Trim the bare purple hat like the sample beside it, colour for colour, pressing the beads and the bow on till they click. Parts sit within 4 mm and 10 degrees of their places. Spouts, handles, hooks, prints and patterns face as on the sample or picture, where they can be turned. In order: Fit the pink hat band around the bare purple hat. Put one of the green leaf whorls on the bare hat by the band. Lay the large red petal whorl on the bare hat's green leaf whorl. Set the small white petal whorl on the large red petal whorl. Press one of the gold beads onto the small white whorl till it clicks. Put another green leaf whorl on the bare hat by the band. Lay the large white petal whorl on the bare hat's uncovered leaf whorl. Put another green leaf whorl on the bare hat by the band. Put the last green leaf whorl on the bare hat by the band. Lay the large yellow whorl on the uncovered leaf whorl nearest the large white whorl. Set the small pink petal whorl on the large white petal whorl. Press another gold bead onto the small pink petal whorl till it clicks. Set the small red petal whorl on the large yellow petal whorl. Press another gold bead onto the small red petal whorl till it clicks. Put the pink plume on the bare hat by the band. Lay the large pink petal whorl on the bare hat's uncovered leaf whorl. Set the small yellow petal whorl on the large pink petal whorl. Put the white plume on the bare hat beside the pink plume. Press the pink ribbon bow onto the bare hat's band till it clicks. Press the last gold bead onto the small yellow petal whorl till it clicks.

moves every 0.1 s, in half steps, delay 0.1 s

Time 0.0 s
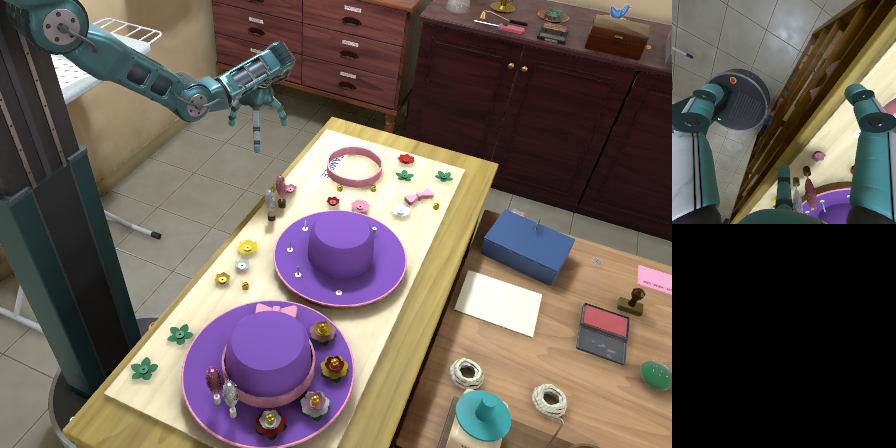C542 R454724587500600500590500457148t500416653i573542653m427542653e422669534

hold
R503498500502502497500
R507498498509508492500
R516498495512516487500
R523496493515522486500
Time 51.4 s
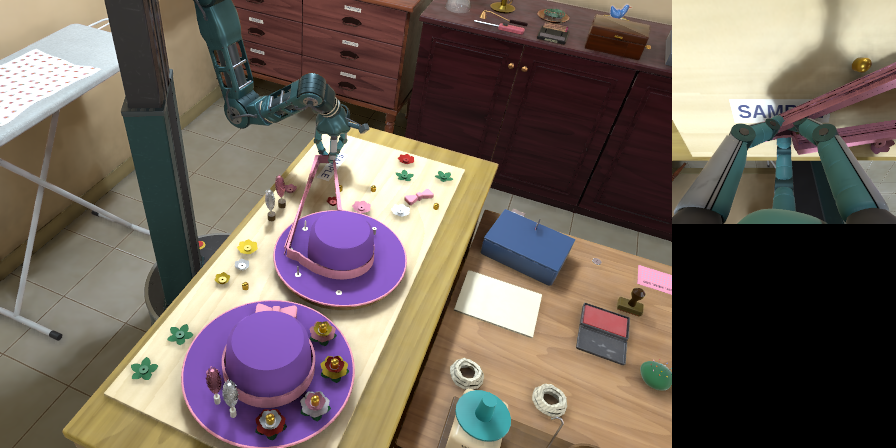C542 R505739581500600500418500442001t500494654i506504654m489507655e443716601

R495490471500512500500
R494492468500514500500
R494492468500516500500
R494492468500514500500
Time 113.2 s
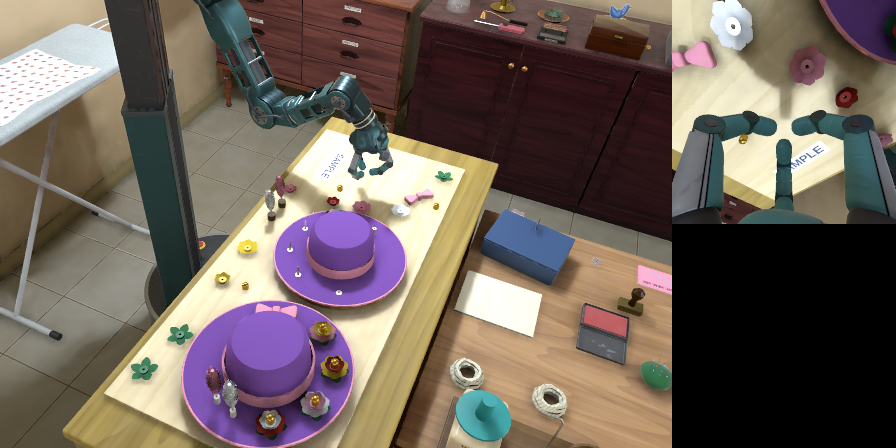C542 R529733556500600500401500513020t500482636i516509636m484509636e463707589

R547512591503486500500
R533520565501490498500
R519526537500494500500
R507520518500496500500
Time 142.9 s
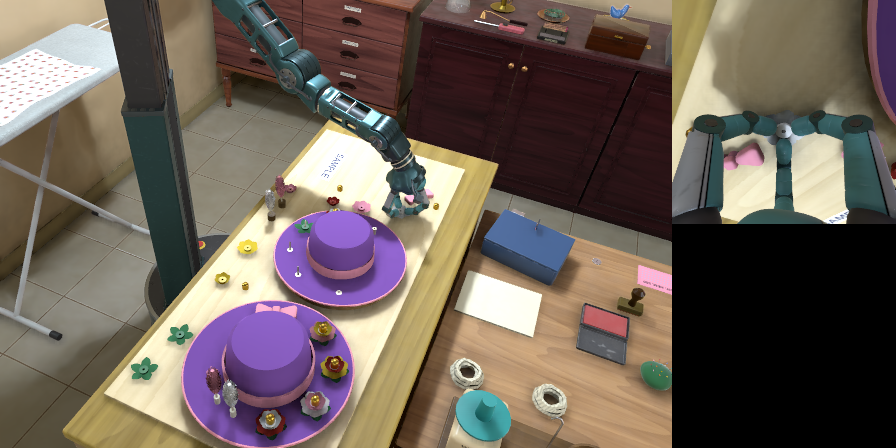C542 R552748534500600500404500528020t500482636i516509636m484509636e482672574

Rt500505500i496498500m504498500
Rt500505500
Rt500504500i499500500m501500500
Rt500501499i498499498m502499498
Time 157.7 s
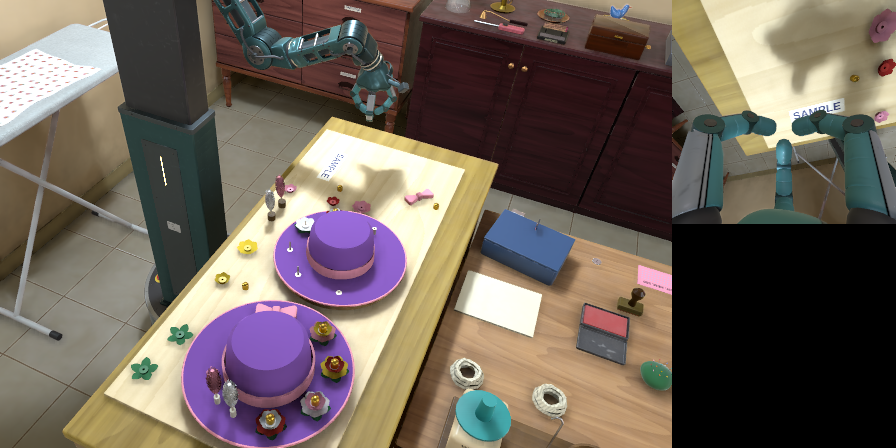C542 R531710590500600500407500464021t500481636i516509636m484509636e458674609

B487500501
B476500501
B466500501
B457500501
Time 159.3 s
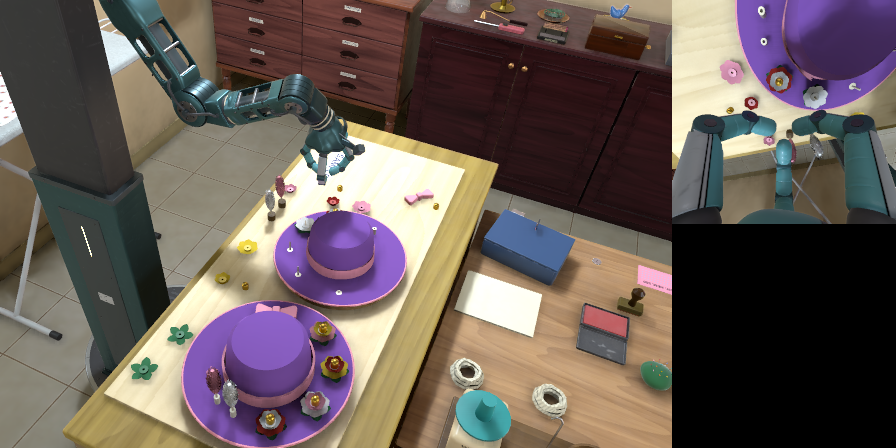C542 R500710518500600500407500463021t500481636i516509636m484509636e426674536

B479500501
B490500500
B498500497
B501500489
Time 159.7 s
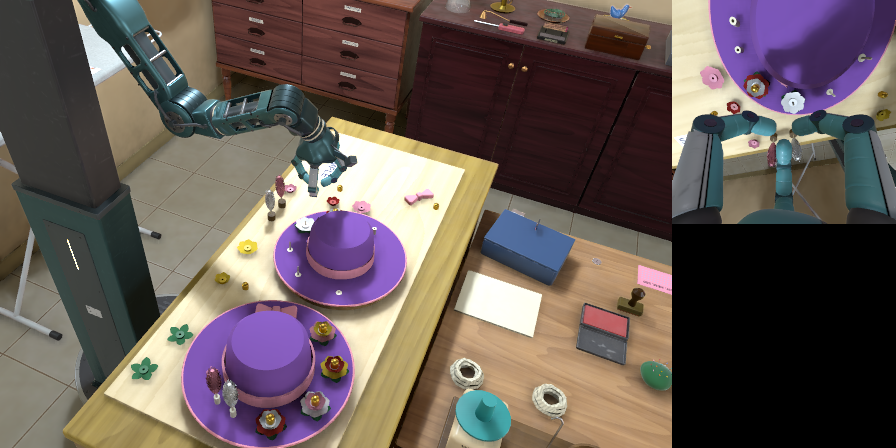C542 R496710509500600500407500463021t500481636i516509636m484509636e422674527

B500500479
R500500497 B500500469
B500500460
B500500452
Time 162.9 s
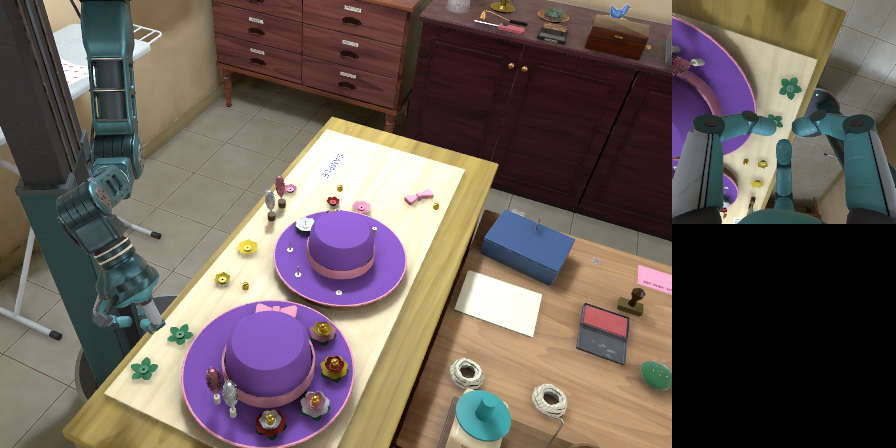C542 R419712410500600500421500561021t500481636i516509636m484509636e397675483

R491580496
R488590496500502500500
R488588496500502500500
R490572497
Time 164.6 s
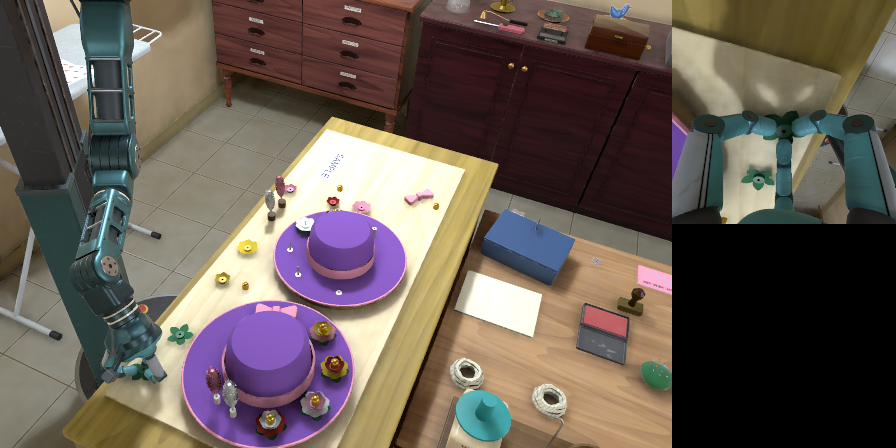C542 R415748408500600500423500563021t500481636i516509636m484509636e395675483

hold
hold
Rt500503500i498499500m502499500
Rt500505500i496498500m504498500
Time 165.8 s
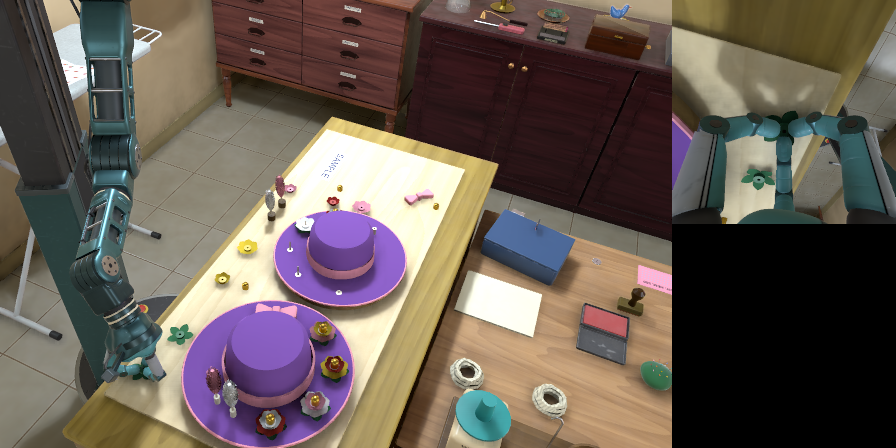C542 R415748408500600500423500563012t500486636i513507636m488507636e396675484

hold
R504480505500498500500
R510460513500494500500
R531456539500484500500
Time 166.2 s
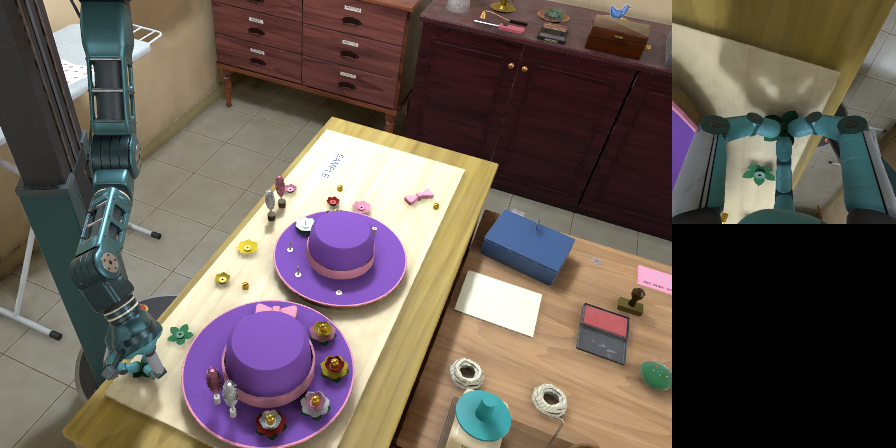C542 R416745409500600500422500563012t500486636i513507636m488507637e396676484

R552464567500472500500
R564472581500464500500
R567476584502462501500
R567480581502462501500
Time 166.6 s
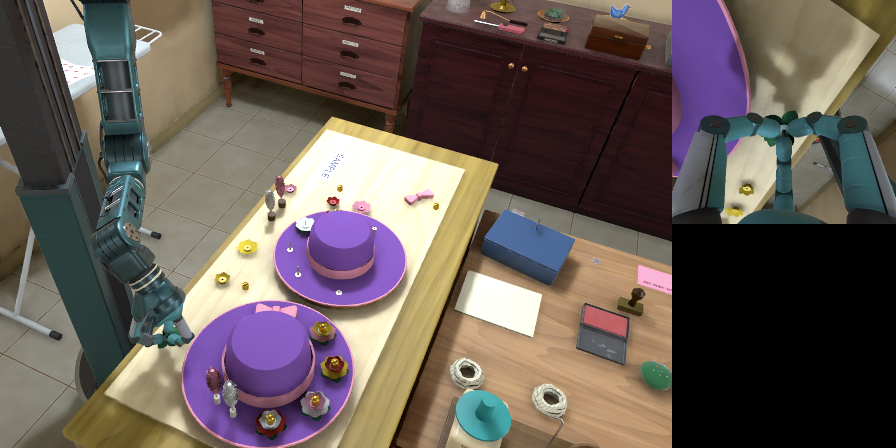C542 R427738423500600499410500545012t500486636i513507636m488507637e398681494

R564482578501462498500
R560482576501462498500
R560482573501462498500
R558482572503462500500
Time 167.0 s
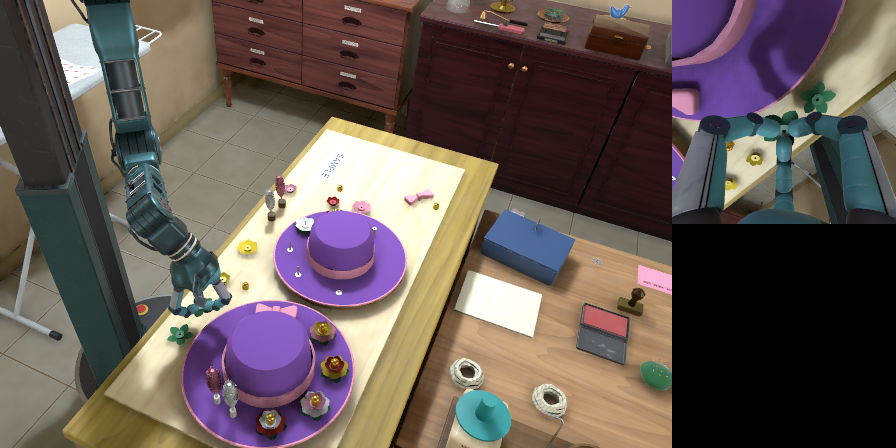C542 R441733439500600499402500517012t500486636i513507636m488507637e400684504

R557484571502462501500
R555484569500462500500
R555484569501462498500
R555484567503462500500
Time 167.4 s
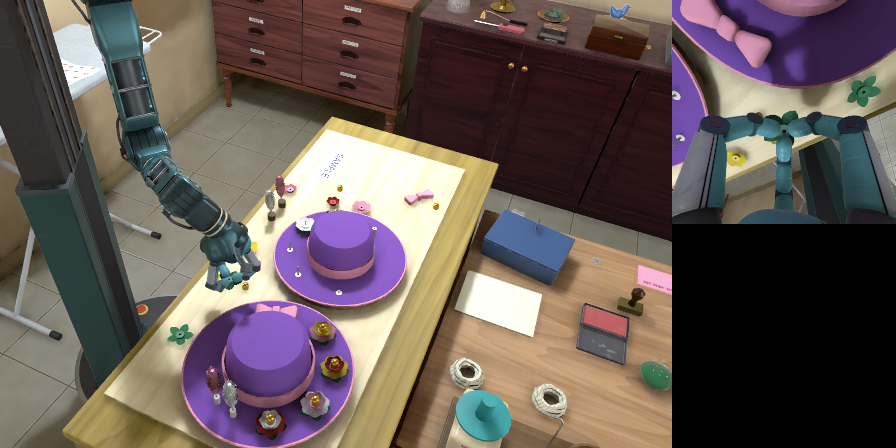C542 R454730455500600499401500489012t500486636i513507636m488507637e403685508

R555484567503462500500
R555484567501462498500
R555484567500462500500
R555484567500462500500
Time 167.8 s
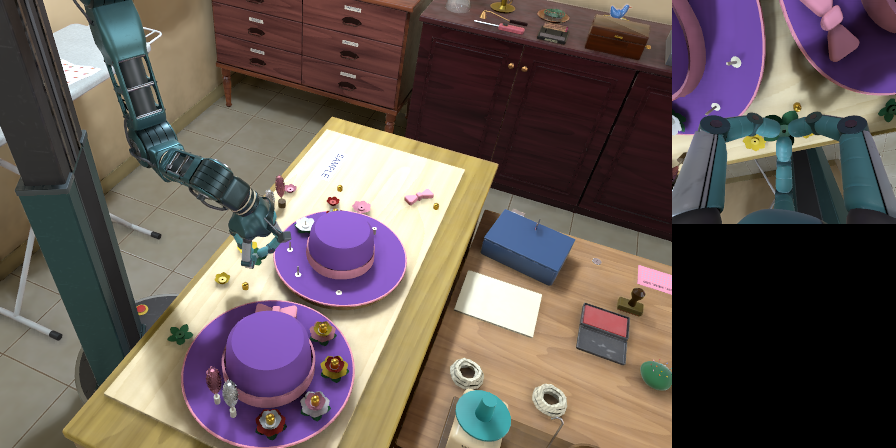C542 R466726469500600500408500461012t500486636i513507636m488507637e407685510

R555484567501462498500
R554484568501464498500
R550488563502466501500
R540502550502472501500
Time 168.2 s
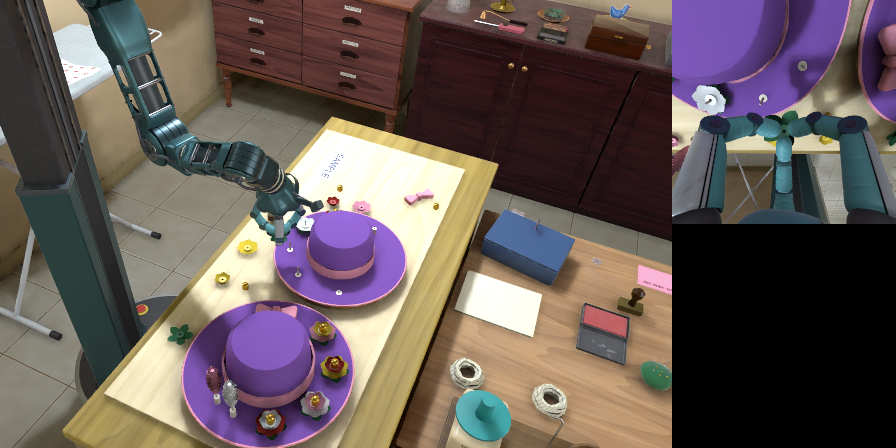C542 R477723484500600499422500437012t500486636i513507636m488507637e413684512

R526516532501482498500
R514514515501492498500
R504506505
hold
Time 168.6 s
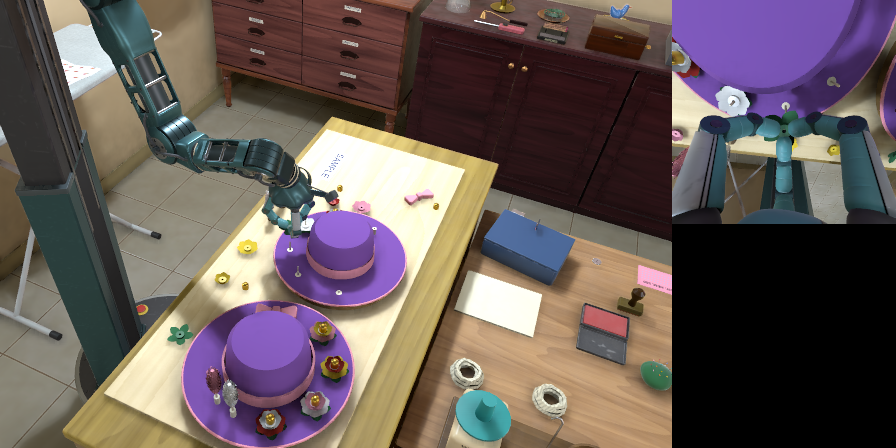C542 R483725490500600500430500429012t500486636i513507636m488507637e417683512

R498500499
hold
hold
R498522499
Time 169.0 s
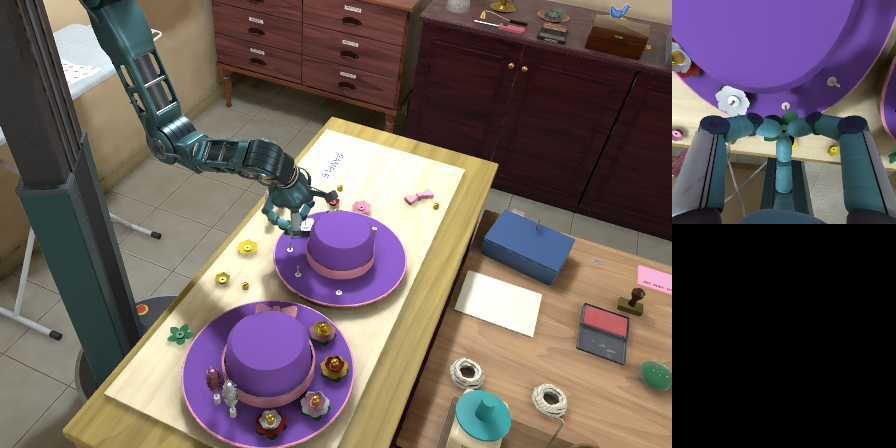C542 R482725489500600500430500429012t500486636i513507636m488507637e417683512

R496542495
R495544496
R498534499
R500530500
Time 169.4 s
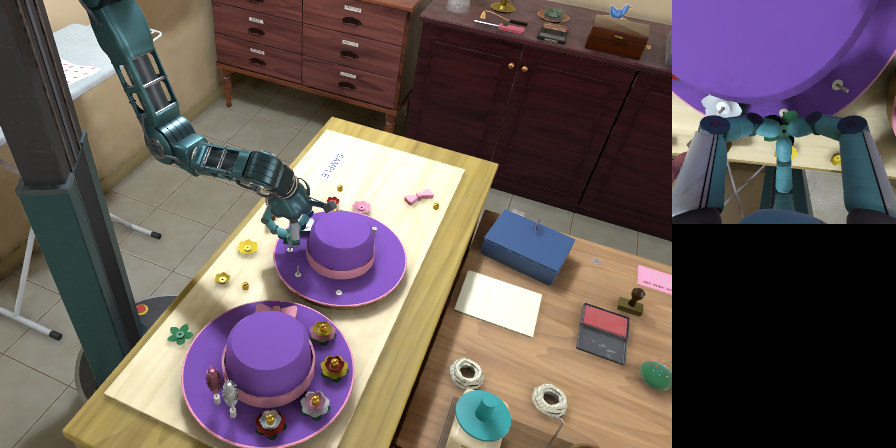C542 R482733489500600500430500429012t500486636i513507636m488507637e416683513

R500530500
R500532500
R500530500
R500518500
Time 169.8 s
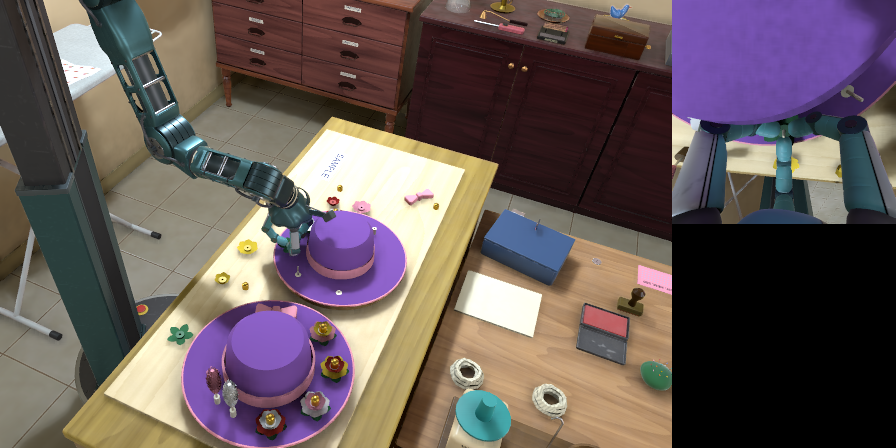C542 R482739489500600500430500429012t500486636i513507636m488507637e415683513

Rt500505496i494496496m506496496
hold
hold
Rt500503498i497498498m503498498
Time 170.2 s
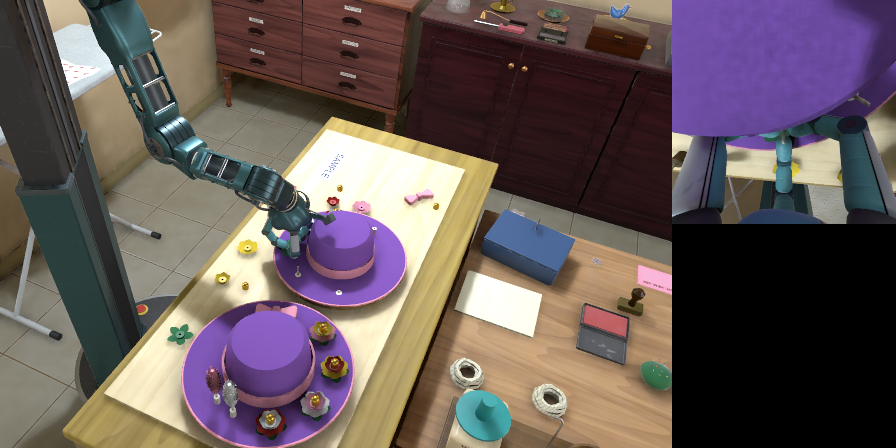C542 R482741489500600500430500429012t500486636i513507637m488507637e415684513

Rt500500501i499500500m501500500
Rt500499500i501500500m499500500
Rt500498500i502501500m498501500
Rt500497500i503502500m497502500
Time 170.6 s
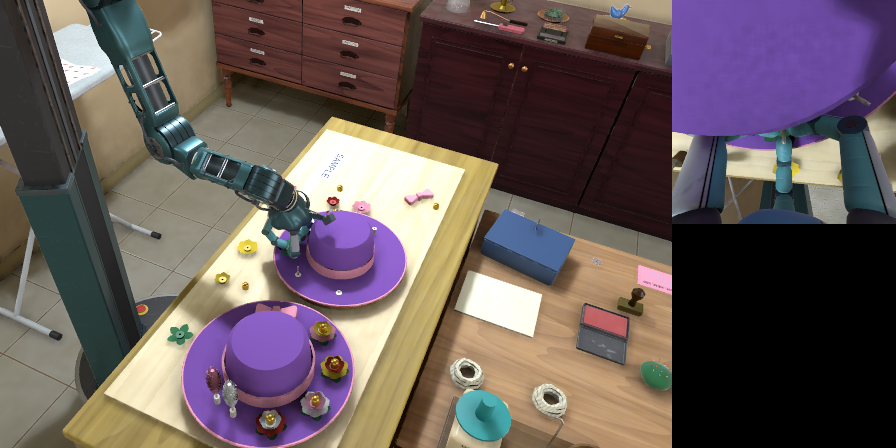C542 R482741489500600500430500429012t500486637i513507637m488507637e415684513

Rt500496500m497502500
hold
hold
R500490500
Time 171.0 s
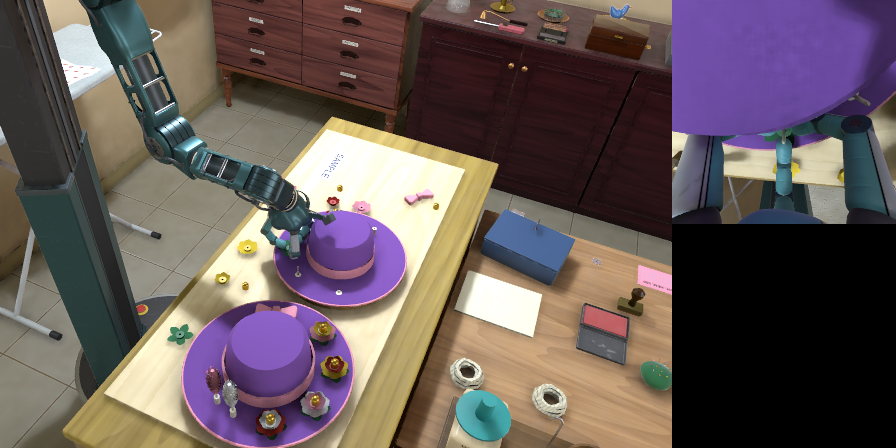C542 R482741489500600500430500429020t500482637i516509637m485509637e415684513

R500470500
R490454490500502500500
R473448469500504500500
R454460448500508500500
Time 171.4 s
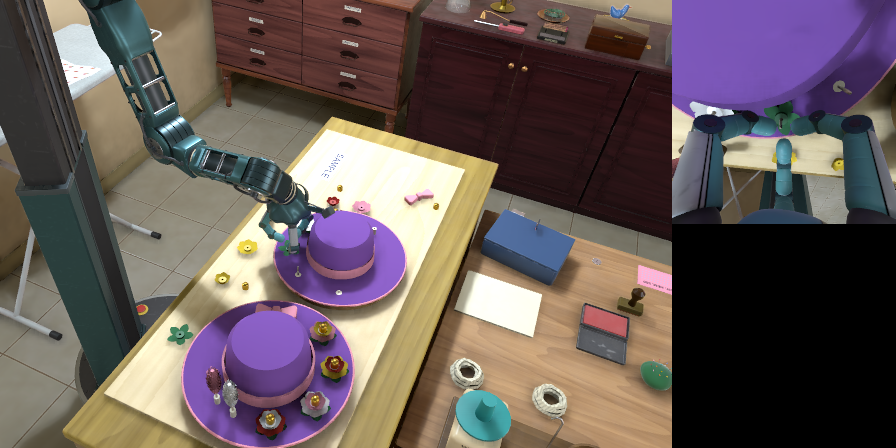C542 R480734487500600500429500429020t500481637i516509637m484509637e415684513

R439484431500512500500
R429502421500514500500
R429508418500514500500
R430510420500514503500
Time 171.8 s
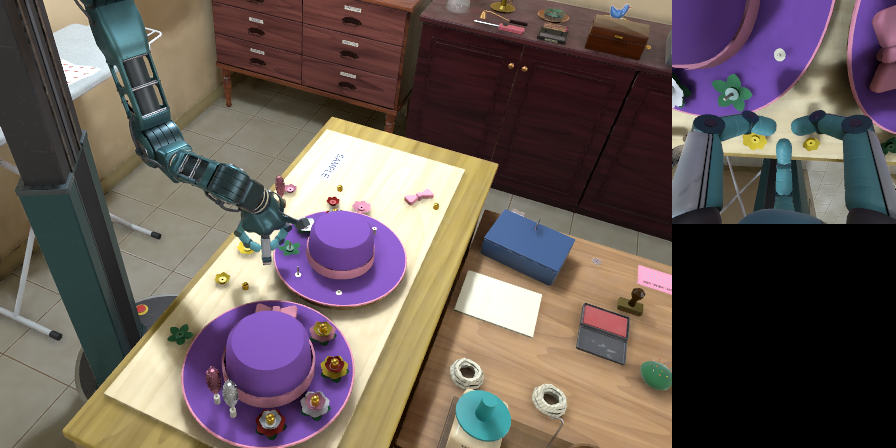C542 R467731472501600500423501436020t500481637i516509637m484509637e410684510

R430508420500514503500
R430508420499514502500
R430508420499514502500
R428508420499514502500
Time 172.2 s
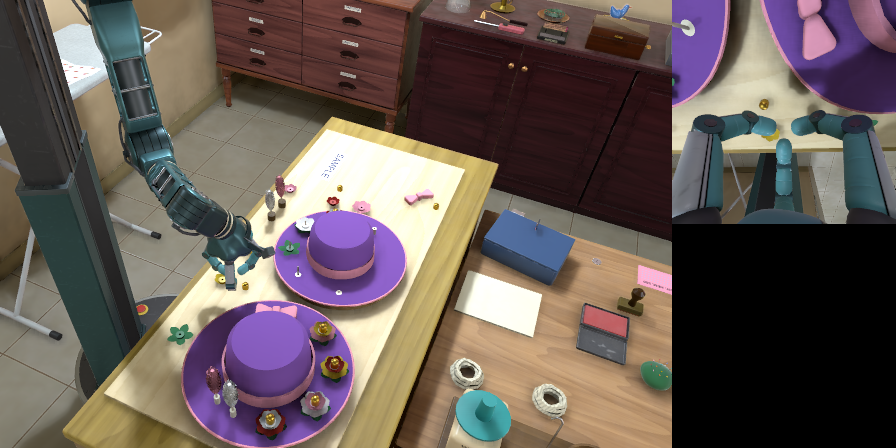C542 R452733455500600501417501444020t500481637i516509637m484509637e406683504

R429506418499514502500
R432508421500512500500
R434508422500510500500
R443514436499508502500
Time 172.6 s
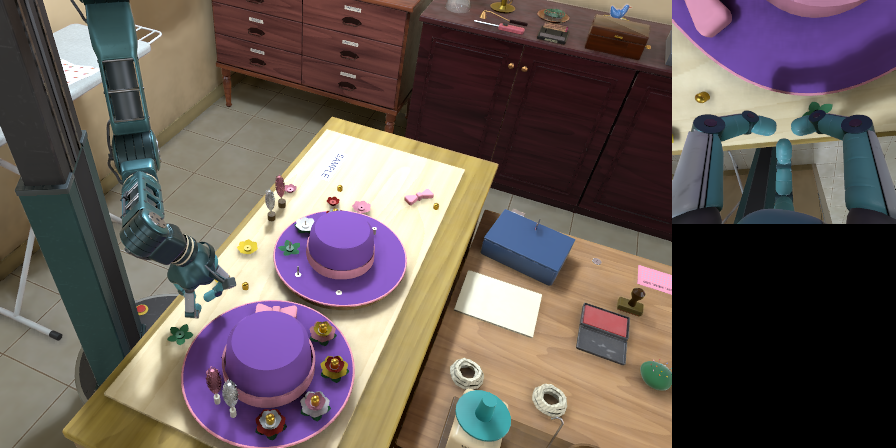C542 R436734438501600501412501452020t500481637i516509637m484509637e402680494

R461524458
R480524477497502500500
R493512492
hold
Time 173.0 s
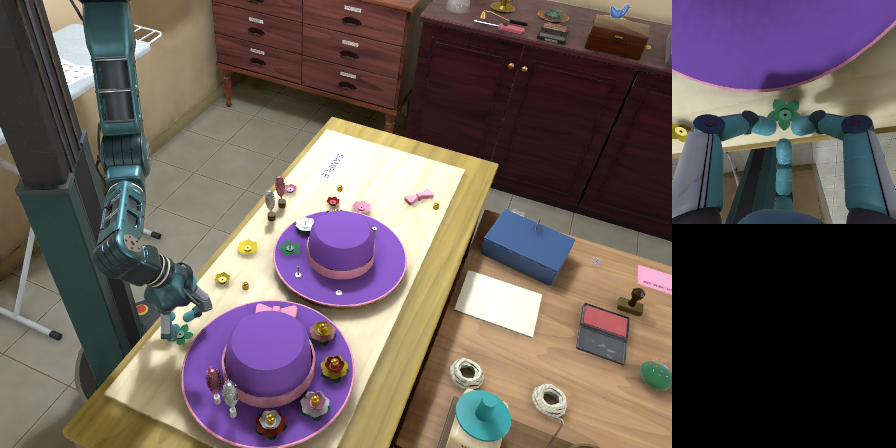C542 R429738430500600500411500455020t500481637i516509637m484509637e400677487

hold
hold
hold
R501520498
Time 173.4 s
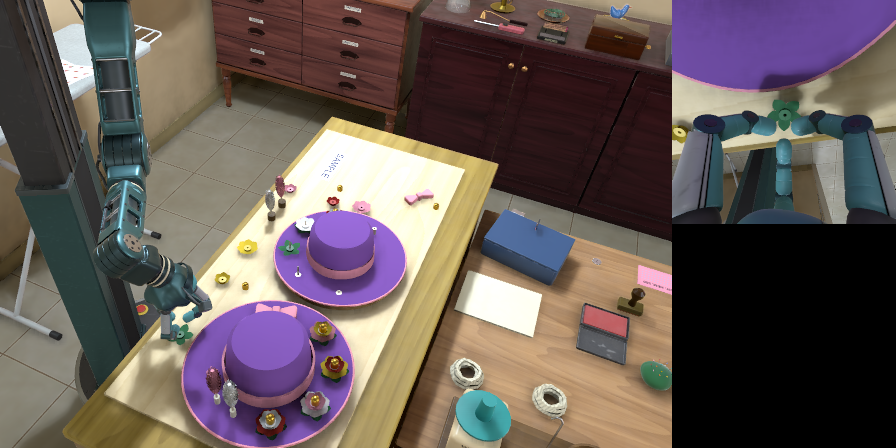C542 R429739430500600500411500455020t500481637i516509637m484509637e400677487

R501540498
R501544498
R500536500
R500522500
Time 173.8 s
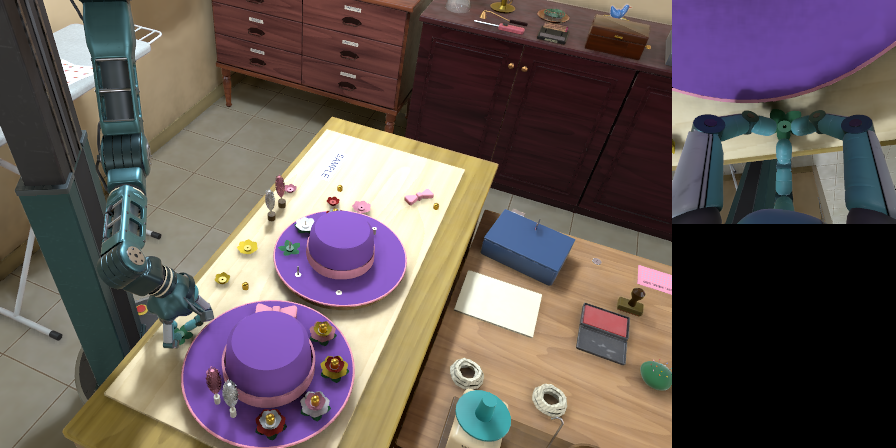C542 R429746430500600500411500455020t500481637i516509637m484509637e400676485

R498506499500500500500
hold
R500500500
hold
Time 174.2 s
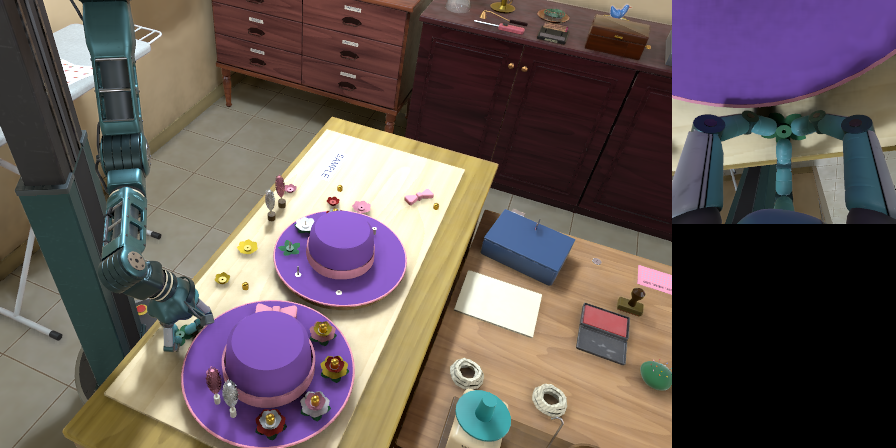C542 R429748429500600500411500455020t500481637i516509637m484509637e400675485

hold
hold
Rt500506500i495497500m505497500
hold
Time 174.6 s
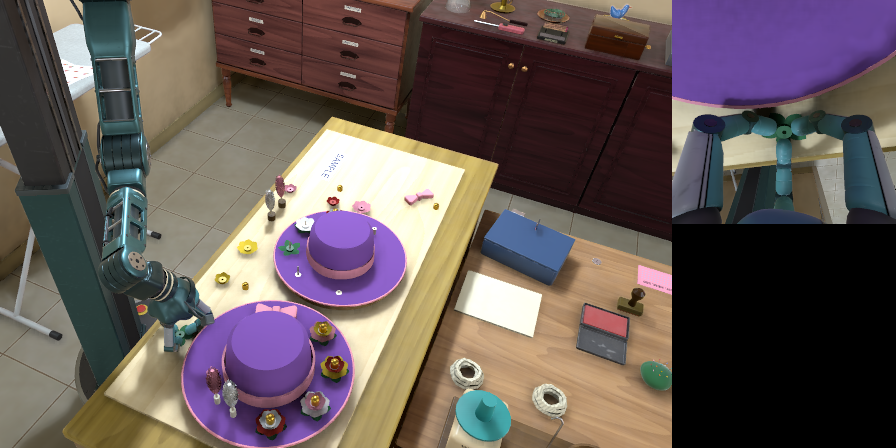C542 R429748429500600500411500455020t500481637i516509637m484509637e400675485

hold
Rt500504500i495497500m505497500
Rt500501499i497498498m503498498
Rt500503497i495497496m505497496
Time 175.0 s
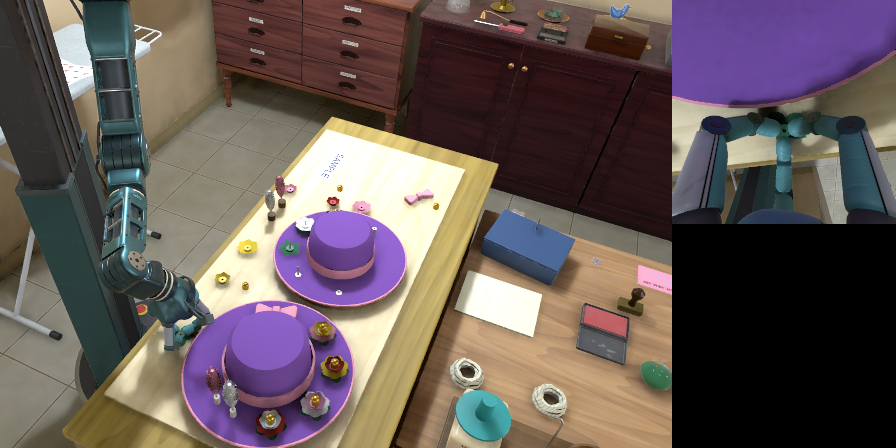C542 R429748429500600500411500455012t500486638i512507638m488507638e400675485

Ri495497495m505497495
Ri494497495
Rt500504497m506496495
Ri493496495m507496495
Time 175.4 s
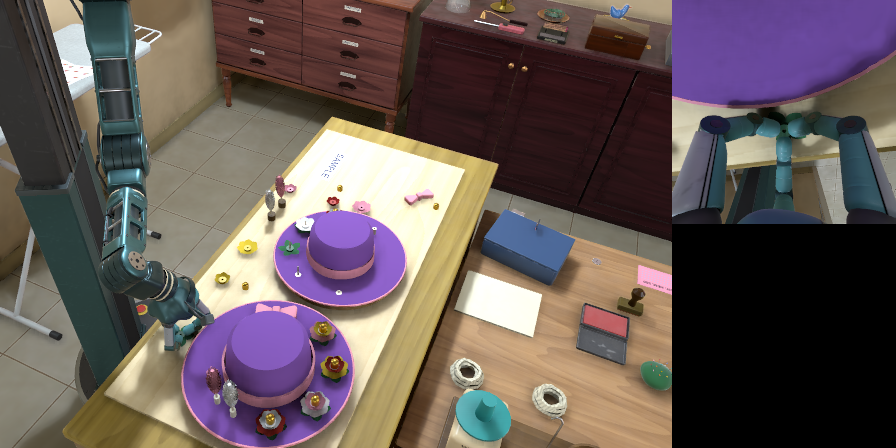C542 R429748429500600500411500455012t500486637i512507637m488507637e400675485

Rt500505496i492496494
R502488501
R505468504500502500500
R519450515500506500500
R544442531500516500500
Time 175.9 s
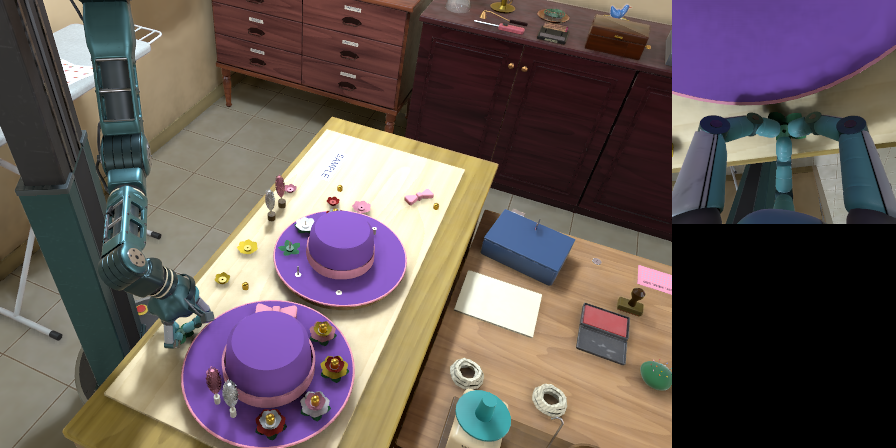C542 R429745430500600500410500456012t500486636i512507637m488507637e400676486

R568448549500522500500
R581462559500526500500
R587472561500528500500
R587476561501530498500
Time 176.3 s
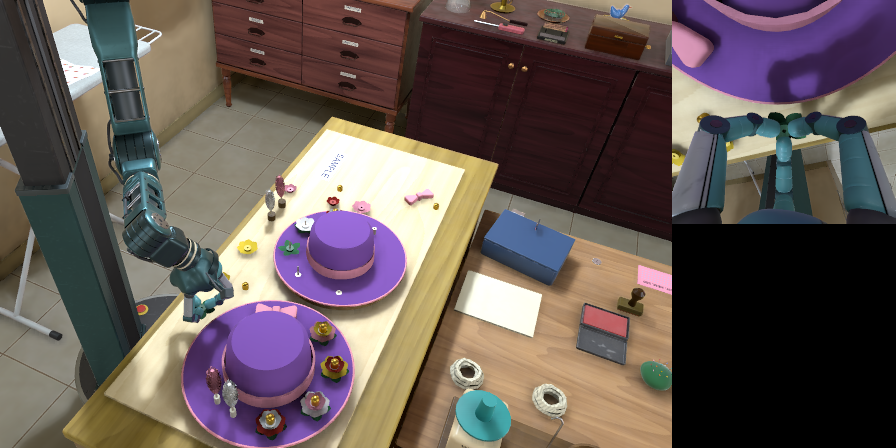C542 R442734439500600500405500469012t500486636i512507637m488507637e403681496

R587476561501530498500
R587476561500530500500
R588476562500530500500
R588474562501530498500
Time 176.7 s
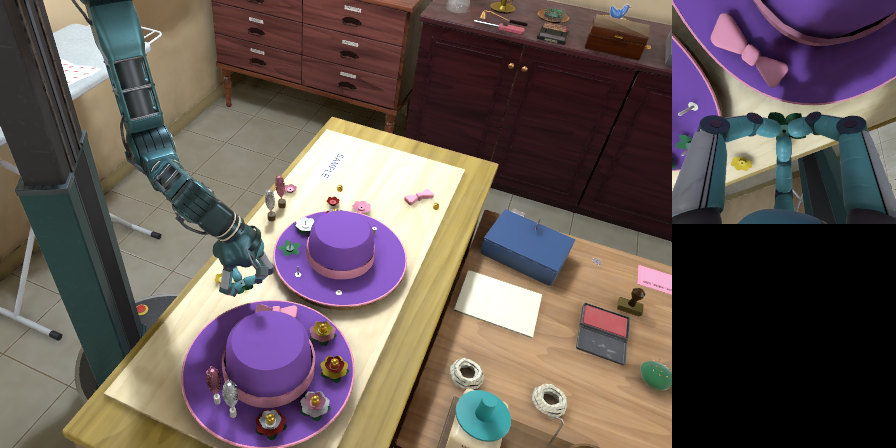C542 R461729451500600500400500491012t500486636i512507637m488507637e408683504

R587476561501530498500
R585476560501532498500
R571488552500528500500t500505497m508495494
R551506536500518500500
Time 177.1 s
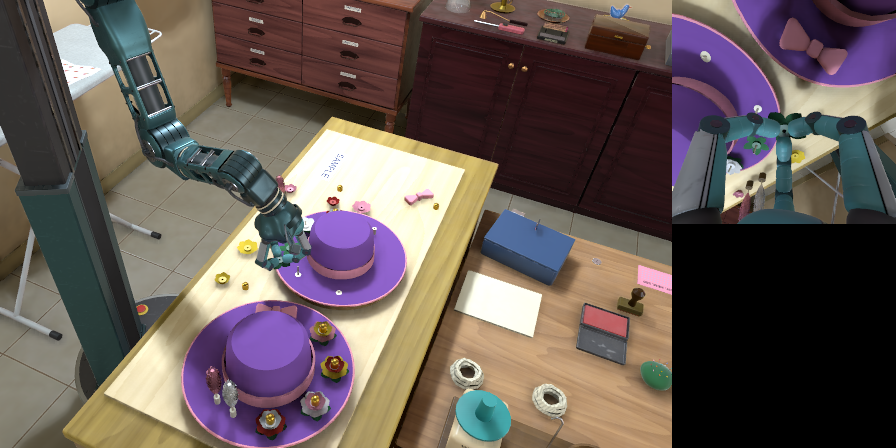C542 R480724464500600500401500514012t500486636i512507637m488507637e415683509

R527516521501510498500
R510508507
R502502501
hold
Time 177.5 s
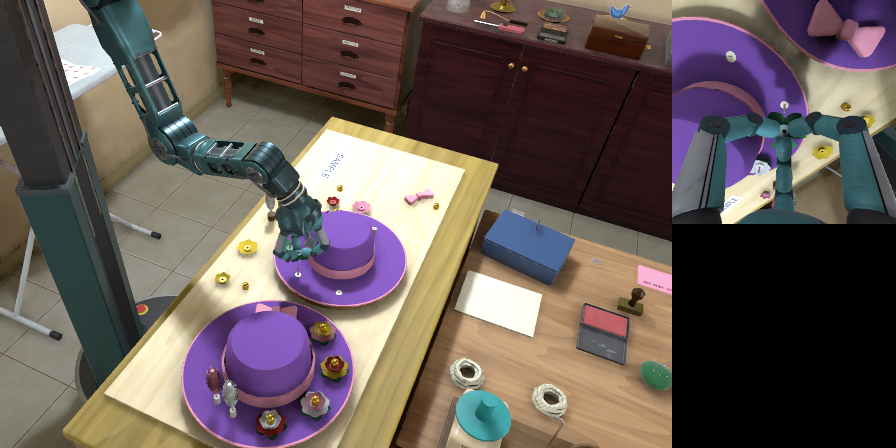C542 R488725470500600500403500523012t500486636i512507637m488507637e418682511

hold
hold
R498522499
R498544499
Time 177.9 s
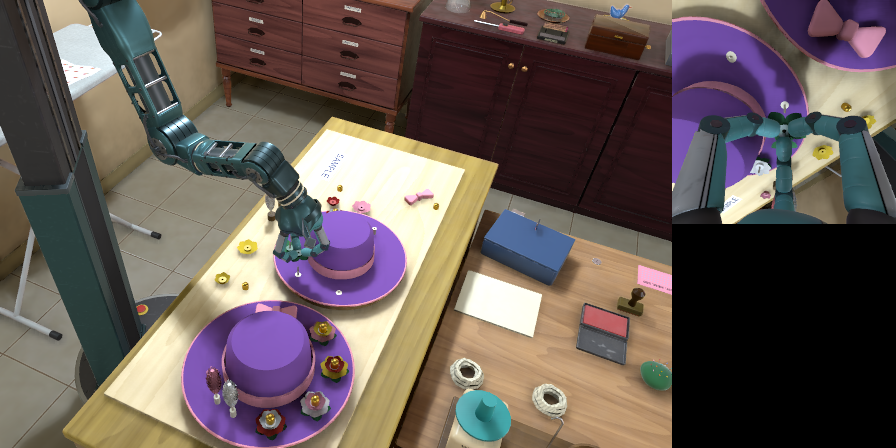C542 R488725469500600500403500523012t500486636i512507637m488507637e418682511

R498546499
R500534500
R500528500
R500530500
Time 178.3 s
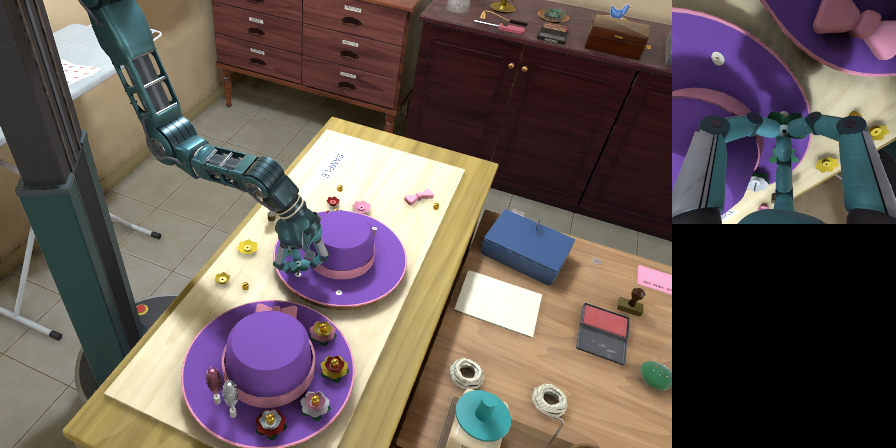C542 R488734469500600500403500523012t500486636i512507637m488507637e417682511

R500532500
R499530502
R500518500
R500506500
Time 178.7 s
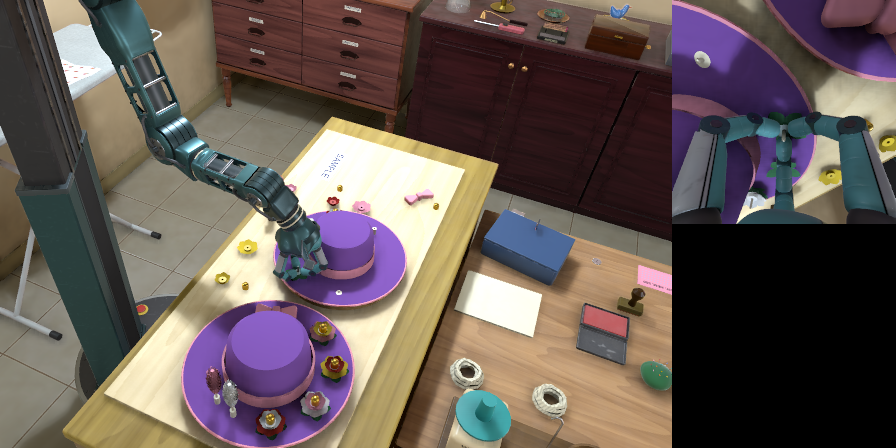C542 R488741469500600500403500523012t500486636i512507637m488507637e417683511

hold
hold
Rt500502498i496498497m504498497
Rt500499500i499500500m501500500
Ri501500500m499500500
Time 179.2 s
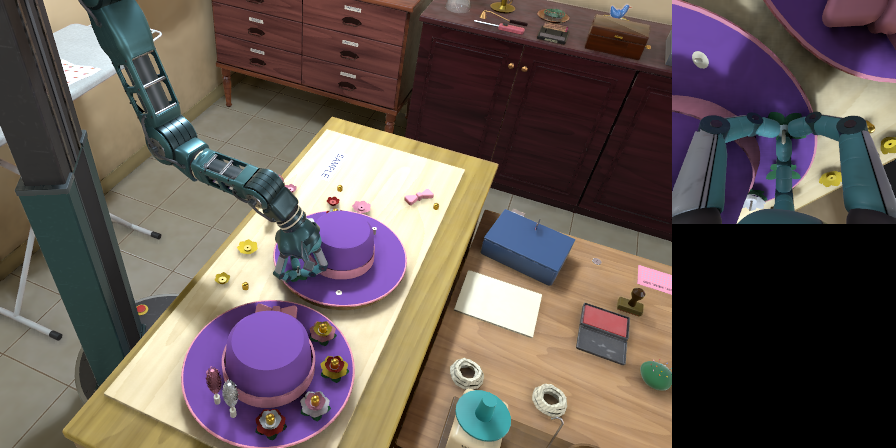C542 R488741469500600500403500523012t500486636i512507637m488507637e416683511

Rt500498500i502501500m498501500
Rt500497500i503502500m497502500
Rt500497500i503502500m497502500
hold
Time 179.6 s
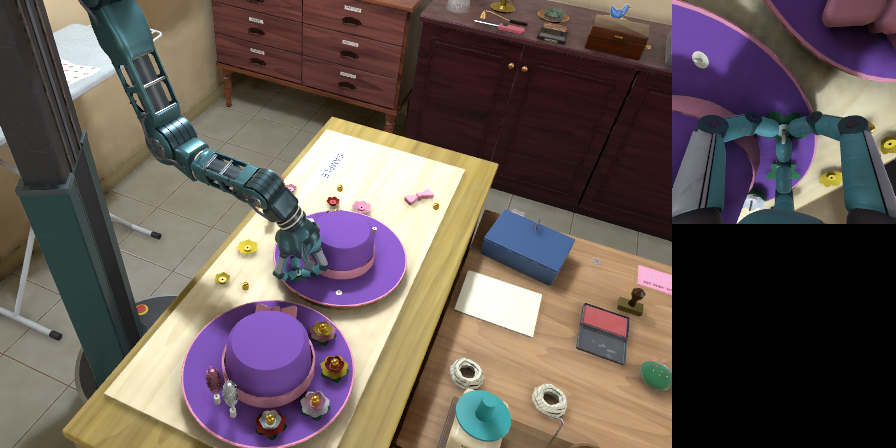C542 R488741469500600500403500523015t500484636i514508637m486508637e416683511

hold
R500488500
R500468500
R494450505500496500500
